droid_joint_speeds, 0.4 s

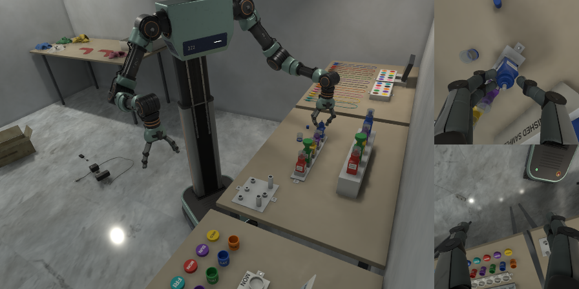R joints 0 38 110 39 -105 -90, 410 -386 222, 0 0 -100, -21 98 0, 126, tips 0 -75 146, 12 74 147, -12 74 147. L joints 11 30 73 32 -88 -127, 461 450 108, -2 -5 -100, 47 88 -5, 33, tips 0 26 145, 12 -24 147, -12 -24 146. Torso joints 901. Base. Camera 1404 -583 897, -76 35 -55, 47 88 -9

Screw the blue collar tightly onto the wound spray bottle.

[0.00, 0.00, 0.00, 0.00, 0.00, 0.00, 0.00, 0.000, 0.000, 0.000, 0.000, 0.000, 0.000, 0.000, 0.000, 0.000, -0.11, 0.04, 0.12, 0.05, 0.09, 2.04, 0.74, 0.000, 0.000, 0.000, 0.000, 0.000, 0.000, 0.000, 0.000, 0.000, 0.000, 0.000, 0.000, 0.000]
